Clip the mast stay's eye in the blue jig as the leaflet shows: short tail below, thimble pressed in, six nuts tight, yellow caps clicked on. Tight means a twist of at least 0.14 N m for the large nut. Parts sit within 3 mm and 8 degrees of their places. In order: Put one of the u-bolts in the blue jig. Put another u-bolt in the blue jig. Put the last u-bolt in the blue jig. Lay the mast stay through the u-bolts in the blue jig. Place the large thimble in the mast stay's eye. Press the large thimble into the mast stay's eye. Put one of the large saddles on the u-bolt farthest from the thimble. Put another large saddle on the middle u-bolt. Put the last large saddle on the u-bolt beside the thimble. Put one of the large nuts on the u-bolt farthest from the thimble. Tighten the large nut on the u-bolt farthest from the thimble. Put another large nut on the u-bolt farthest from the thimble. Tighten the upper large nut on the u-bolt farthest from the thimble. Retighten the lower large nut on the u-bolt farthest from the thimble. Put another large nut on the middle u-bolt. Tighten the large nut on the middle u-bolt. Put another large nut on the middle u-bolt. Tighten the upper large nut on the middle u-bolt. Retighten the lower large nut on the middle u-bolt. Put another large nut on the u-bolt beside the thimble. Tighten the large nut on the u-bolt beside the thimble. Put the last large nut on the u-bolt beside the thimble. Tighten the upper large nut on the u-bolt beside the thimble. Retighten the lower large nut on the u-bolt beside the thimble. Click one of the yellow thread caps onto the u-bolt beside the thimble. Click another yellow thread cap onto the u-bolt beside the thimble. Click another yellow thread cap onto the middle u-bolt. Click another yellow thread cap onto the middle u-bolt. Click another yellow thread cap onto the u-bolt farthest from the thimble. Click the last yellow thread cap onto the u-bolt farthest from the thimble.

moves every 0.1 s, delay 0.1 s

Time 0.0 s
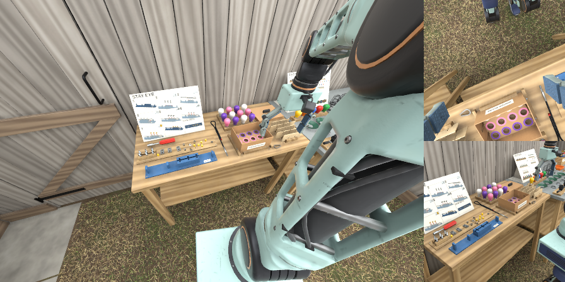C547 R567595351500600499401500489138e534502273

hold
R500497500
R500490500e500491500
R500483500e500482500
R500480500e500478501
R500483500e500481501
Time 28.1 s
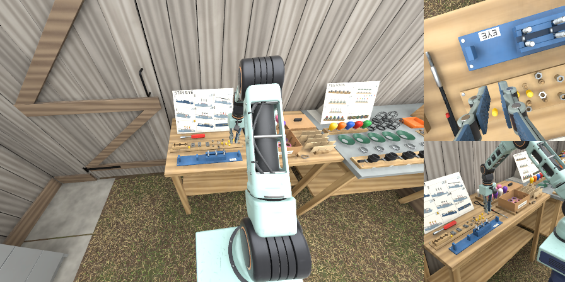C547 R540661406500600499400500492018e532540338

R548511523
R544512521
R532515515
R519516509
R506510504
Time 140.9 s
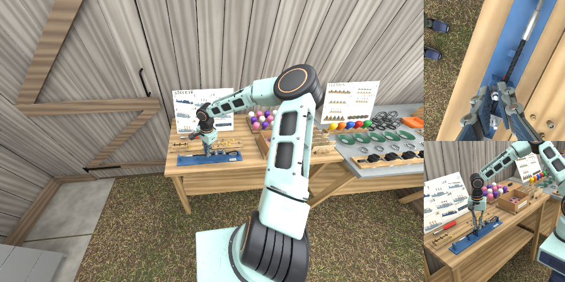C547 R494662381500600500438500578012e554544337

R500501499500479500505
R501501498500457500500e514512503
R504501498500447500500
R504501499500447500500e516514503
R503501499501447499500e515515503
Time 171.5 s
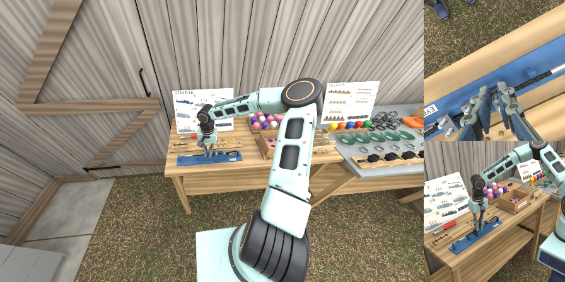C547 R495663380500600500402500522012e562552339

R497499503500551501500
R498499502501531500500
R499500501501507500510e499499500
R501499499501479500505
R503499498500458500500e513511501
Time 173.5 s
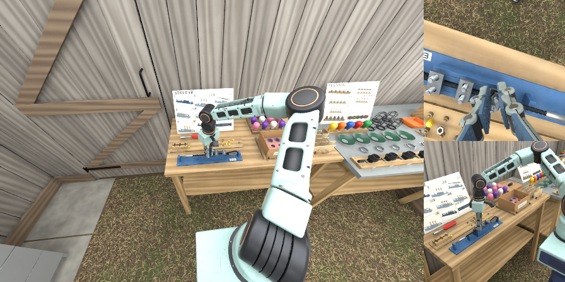C547 R497663380500600500416500445013e567558340

R496500500500554501504e489488499
R496500501500554500500e488487498
R496500502500553500500e487487498
R497500502500553501500e487487498
R497500503500549501500
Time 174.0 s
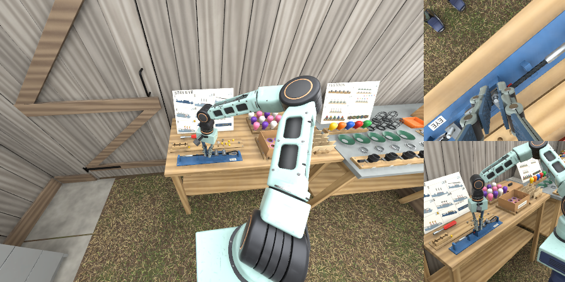C547 R495663380500600500414501552012e559549339

R498500502500530500500e492493499
R499500501501511500500
hold
hold
R501500499500477500510
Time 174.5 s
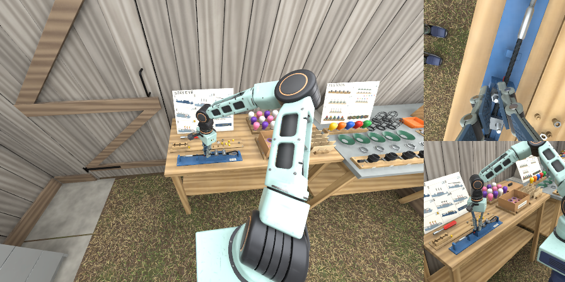C546 R494663380500600500439500579012e557548338

R503500498500455500505e513512502
R504500498500446499500
R505500499500446499500e514514502
R504500499500446500500e515514501
R504500500500446500500e512515502
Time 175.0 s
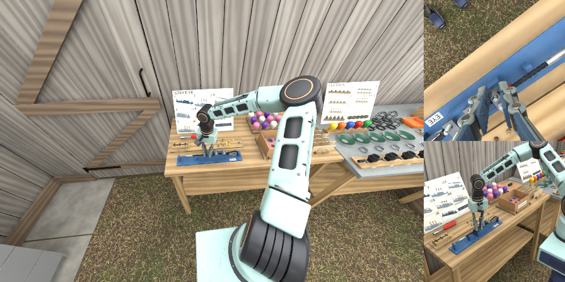C547 R495663380500600500402500518018e562553339

R504500501500446499500e511514502
R503500502500447499500e510514502
R503500503500446500500
R502500503500450500500e507512501
R501500501500470500500
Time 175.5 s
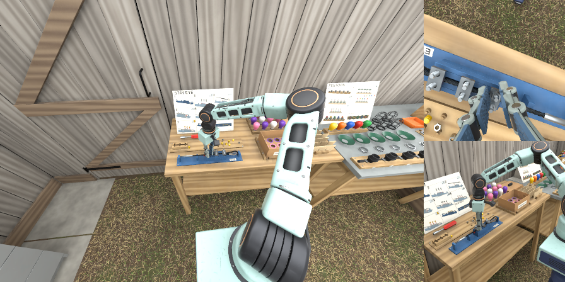C547 R497663380500600500434500425017e569560340

R500500500500493500491
R499500499500521500500
R498501497500543500500e494489499
R497500497500553500500
R497500498500554500500e491488499
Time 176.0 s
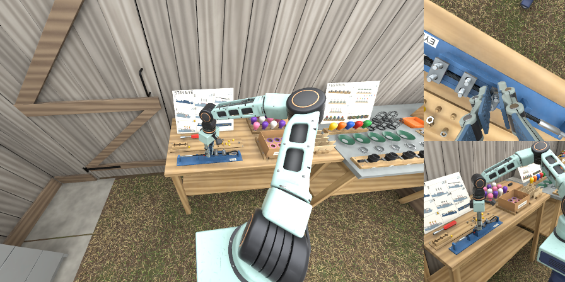C547 R497663380500600500429500429013e568559340

R496500499500553500495
R496500500500553501500e489488499
R496500501500553501500e489489499
R496500501500554501500e488488498
R496500502500554500500e487487498
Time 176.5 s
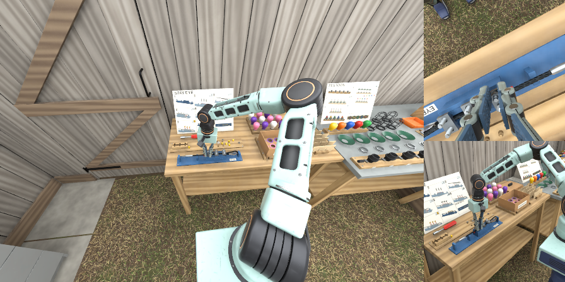C547 R495663380500600500406500533012e561551339

R497500502500549500500e488489498
R498500502500531501500
R500500501500508501510
R501500499500479500505
R502500498501457500500e511509502
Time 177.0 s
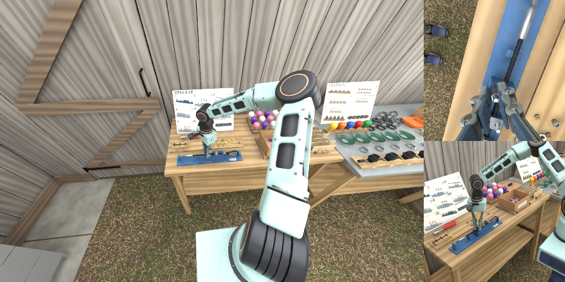C547 R494663380500600500434500575018e558549339

R503500498501449500500
R505500498500447500500e514514502
R504501499500446499500e514516502
R504500501500447499500e511514502
R504500501500447499500e510513501
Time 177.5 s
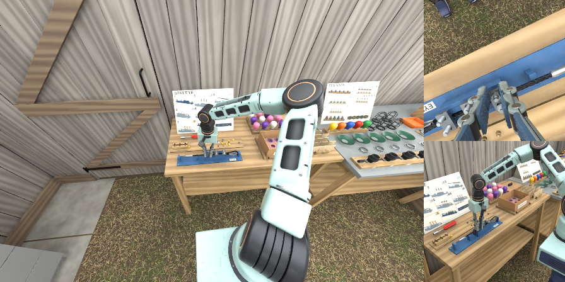C547 R496663380500600500401500487018e566556339

R503500502500446500500e510513501
R503500502500446500500
R503500503500450500500e507512502
R501501502500469499500
R500500501500492500491
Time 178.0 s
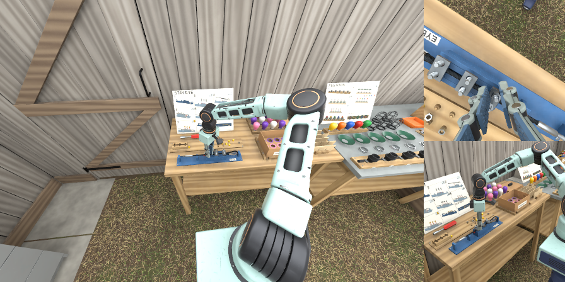C547 R498663381500600500452499412018e570562340

R499500498500521500500e498496499
R498500497500543500500
R497500497500552500500e492487498
R497500498500553500500
R496500499500554500500e490488499
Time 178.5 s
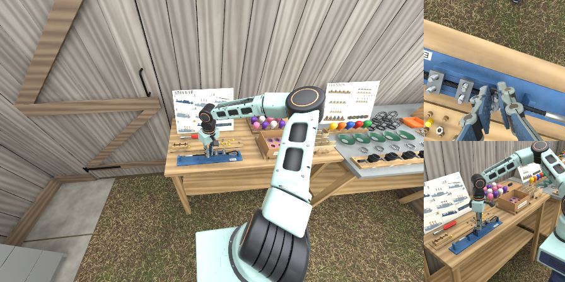C547 R497663380500600500411500454012e566556339

R496500500500553500500e491489499
R496500501500553501500e489488499
R496500501500553501500e489487498
R497500502500554501500e487487498
R497500502500550501500
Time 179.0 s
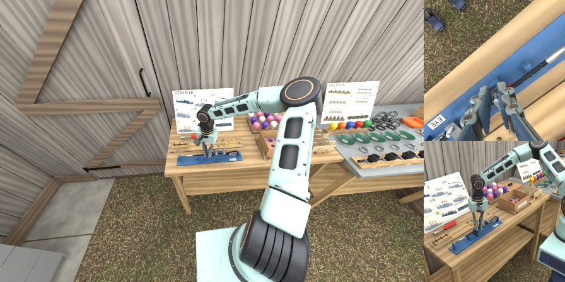C547 R495663380500600500413500550012e560550339

R498500502500532500500
hold
hold
hold
R501500499501478500510e509507501
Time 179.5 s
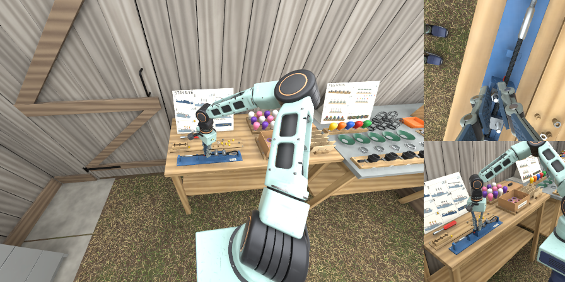C547 R494663380500600500439500579012e557548338

R503500498501455500505
R504500498500447500500e515514502
R503500499500447500500e514515502
R504500500500447499500
R504500500500446499500e511514502
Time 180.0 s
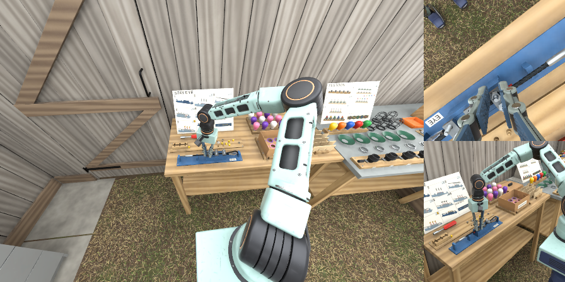C547 R495663380500600500400500508018e564554339

R504500501500446499500e512516502
R504501501500447500500e510514502
R503500502500447500500e509512501
R502500503500450499500
R501500502500469499500
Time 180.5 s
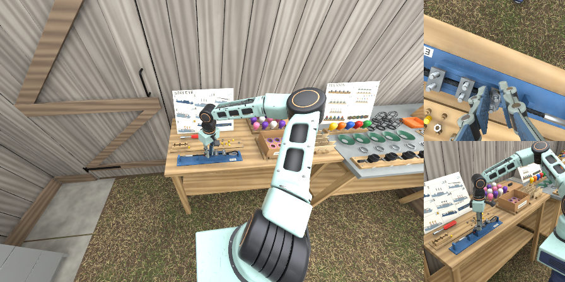C547 R497663380500600500440500420018e569561340

R500500501500492500491e501504501
R499500498500519500500
R498500497500540500500e496492499
R497500497500549500500
R497500498500549501500e492488498
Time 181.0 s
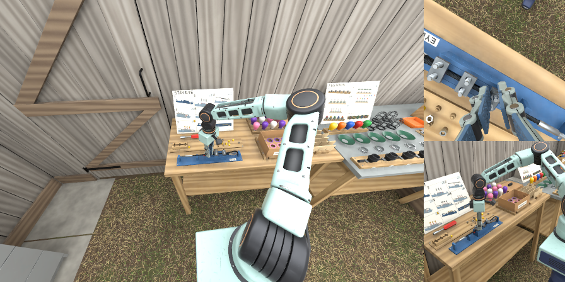C547 R497663380500600500431500428014e569560340

R497500499500550501495
R497500499500549501500e491489499
R496500500500551500500
R496500501500547500500e490491500
R498500501500528501500e496496499
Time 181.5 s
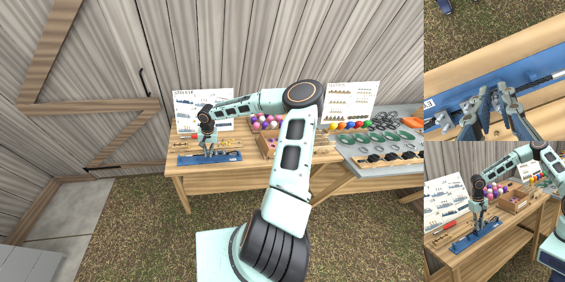C547 R495663380501600500402501522013e562553339

R499500500500510501500
R500500500
R500500500500500500500
R500500500500496500510
R502500500500476500504
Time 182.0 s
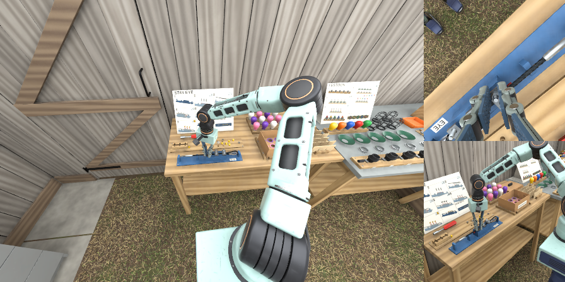C547 R495663380500600500407500538013e562552339

R503500500500455500500e511512502
R504500501500445500500
R504500502500444499500e511515502
R503500502500443499500e510516502
R502500502500448500482
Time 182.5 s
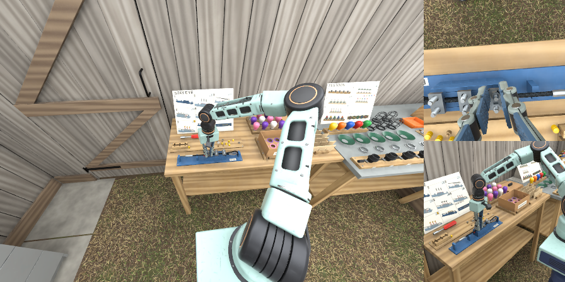C547 R496663380500600500408500461018e566558340

R501500502500468500500
R500500501500488500500
hold
R500500500
hold
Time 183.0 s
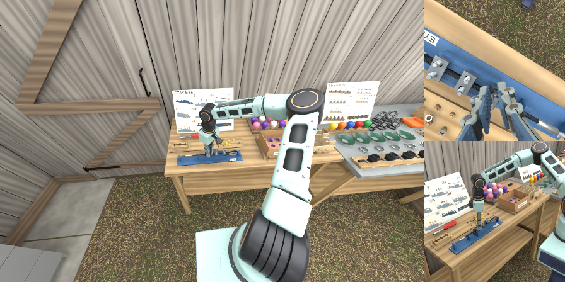C547 R497663381500600500438499421012e568561340

hold
R499500499500519500500e499498500
R498500499500539500500
R498500499500547500500e493489499
R498501499500546500500
R498501500500545500500e492490499
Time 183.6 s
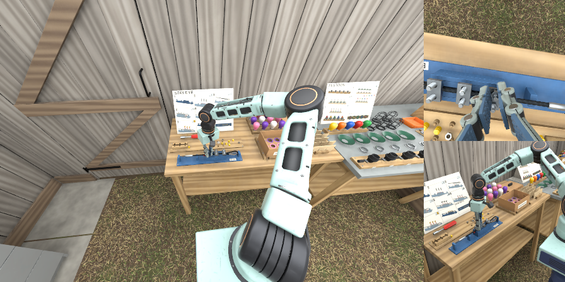C546 R496663380500600500409500458012e567558340

R498501500500543500500
R499500501500527500500
R500500501500510500500
hold
hold
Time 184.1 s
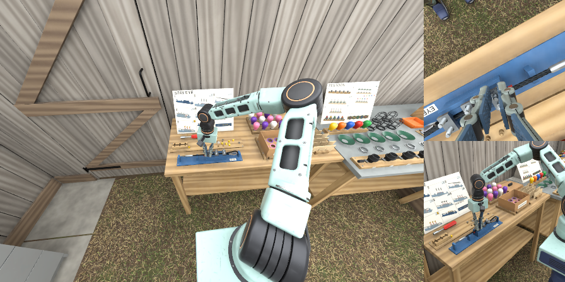C547 R495663380500600500401500514012e563553339

R499501501500520500500e497498500
R498501501500536500500
R499501501500527500500
hold
R500500500500502500500
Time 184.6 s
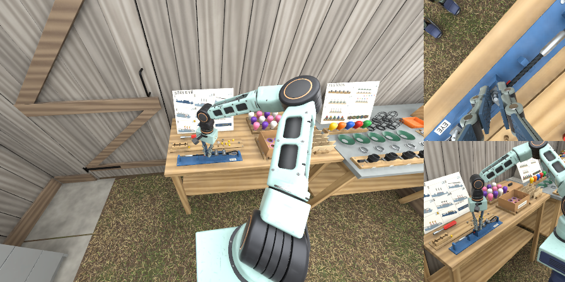C546 R495663380500600500411500546012e561551339

hold
R500500500500501500510
R500500500500501500507
hold
R500500500
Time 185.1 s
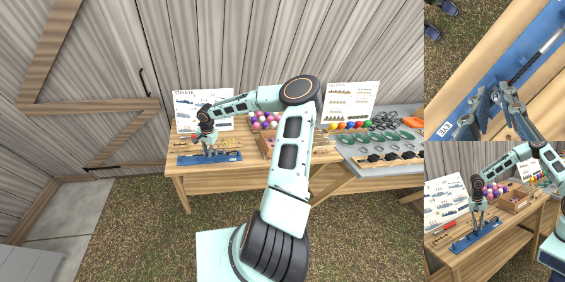C547 R495663380500600500412500547022e561551339

hold
hold
R500492500
R500485501500497500500
R500486504500483500500e506502499
R499491507500468500500e508511503
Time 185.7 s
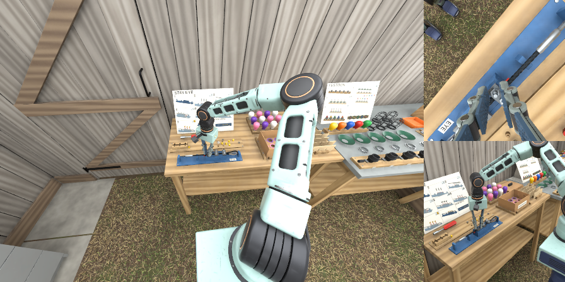C547 R495660380500600500411500546019e561549338

R500497510500458500500e506515505
R499499511500453500500e505516506
R499500511500450499500e504517507
R499501511501452499500e504517506
R500507508500466500500e501514505
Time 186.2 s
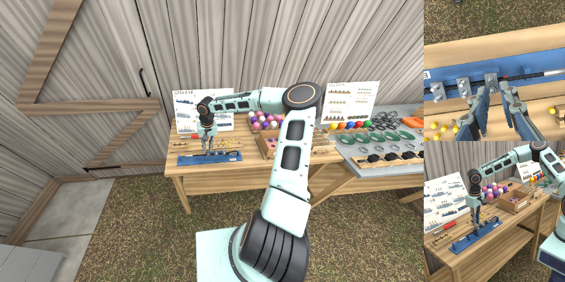C547 R495657386500600500405500470019e564557341

R500512504500480500500e500512505
R500514502500491500500
R499511501
R500506500
hold
